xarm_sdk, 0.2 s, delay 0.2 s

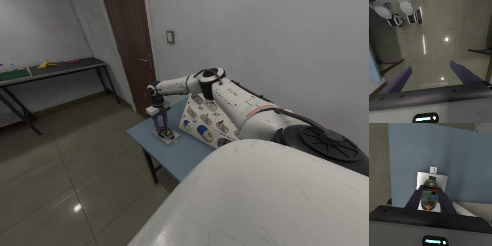R 575 -427 38, 0 0 -100, -8 -100 0, 48. L 519 319 420, 0 0 -100, 0 100 0, 128. Base. Head -52 40. Camera 122 -67 549, 47 -61 -64, -79 -61 0
right.set_servo_cartesian([574.9, -427.5, 38.0, 179.9, 0.0, -4.5])
right.set_gripper_position(319)
left.set_servo_cartesian([518.9, 319.0, 420.4, -180.0, 0.0, -179.9])
left.set_gripper_position(850)
base.move(0.0, 0.0, 0.0)
head.move(-52.4, 39.9)

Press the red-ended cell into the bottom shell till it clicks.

right.set_servo_cartesian([574.9, -427.4, 38.0, 179.8, 0.0, -4.4])
right.set_gripper_position(418)
left.set_servo_cartesian([518.9, 319.0, 420.5, -180.0, 0.0, -179.9])
